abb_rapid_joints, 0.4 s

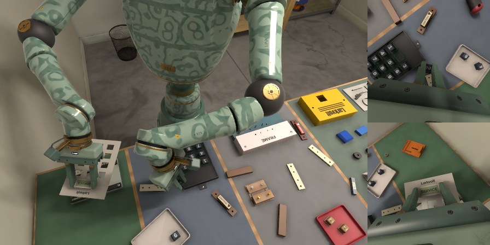R joints 70 23 -89 80 58 -64 -106, 604 -79 119, 58 15 -80, 25 -97 0, 52. L joints 67 21 -82 76 97 -120 -3, 500 179 90, 1 32 -95, 99 -15 -4, 15. Torso joints 445. Base. Camera 704 267 738, -53 -20 -83, -35 94 0
T_ROB_R: MoveAbsJ [70.4,22.9,-89.1,79.8,57.8,-64.3,-106.0], vmax, fine, tool0;
T_ROB_R: g_MoveTo 52.3;
T_ROB_L: MoveAbsJ [66.6,21.4,-81.6,76.2,96.6,-120.5,-3.5], vmax, fine, tool0;
T_ROB_L: g_MoveTo 15.2;
Set_torso [445.2];
Set_base [0.0,0.0,0.0];

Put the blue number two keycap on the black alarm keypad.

T_ROB_R: MoveAbsJ [70.4,22.9,-89.1,79.9,57.9,-64.3,-106.0], vmax, fine, tool0;
T_ROB_R: g_MoveTo 42.3;
T_ROB_L: MoveAbsJ [68.2,21.4,-86.3,76.3,107.9,-126.9,18.1], vmax, fine, tool0;
T_ROB_L: g_MoveTo 9.2;
